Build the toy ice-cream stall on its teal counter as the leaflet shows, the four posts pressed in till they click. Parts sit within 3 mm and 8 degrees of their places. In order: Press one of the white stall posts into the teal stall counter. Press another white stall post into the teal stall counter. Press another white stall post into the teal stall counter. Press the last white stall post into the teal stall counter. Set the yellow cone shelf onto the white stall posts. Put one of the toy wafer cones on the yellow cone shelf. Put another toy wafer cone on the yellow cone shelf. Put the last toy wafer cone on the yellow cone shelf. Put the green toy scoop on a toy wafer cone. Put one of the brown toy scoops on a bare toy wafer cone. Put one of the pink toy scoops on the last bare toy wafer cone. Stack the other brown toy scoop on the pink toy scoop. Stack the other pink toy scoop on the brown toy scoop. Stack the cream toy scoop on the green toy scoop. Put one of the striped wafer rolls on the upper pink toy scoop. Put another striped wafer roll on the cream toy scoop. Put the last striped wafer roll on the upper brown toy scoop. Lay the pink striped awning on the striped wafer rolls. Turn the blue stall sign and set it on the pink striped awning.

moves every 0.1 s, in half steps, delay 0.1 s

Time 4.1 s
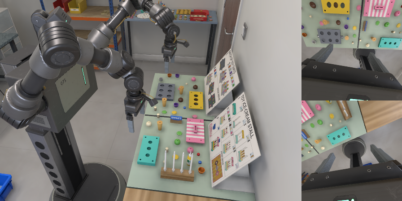C539 R484678436500600500468500405110e437573405 L524676546500600500468500405110e480591588

hold
R500496500 L500496500
R500484500e500484500 L500484500e500484500
R500468500e500468500 L500468500e500468500
R498454500e500454500 L498454498e500454500
R498446500e496450500 L498444500e498450498
R498444500e494448499 L498442500e496448498
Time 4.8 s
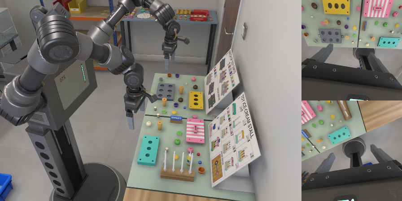C539 R484674436500600500468500405110e437568405 L524672546500600500468500405110e479586588

R500448500e498452500 L500448500e498452500
R500452500e500454500 L500452500e500454500
R502454500e500454500 L500454500e500454500
R500456500e500456500 L500456500e500454500
R500458498e500456500 L500458500e500456500
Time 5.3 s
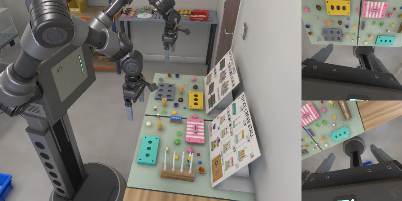C539 R484660436500600500468500405110e436556405 L524657546500600500468500405110e479574587

R498456500e500456500 L500456500e502456500
R500456500e500456500 L500456500e502456500
R500462500e504458500 L500462500e502458500
R500474500e508468499 L500474500e504468502
Re506484499
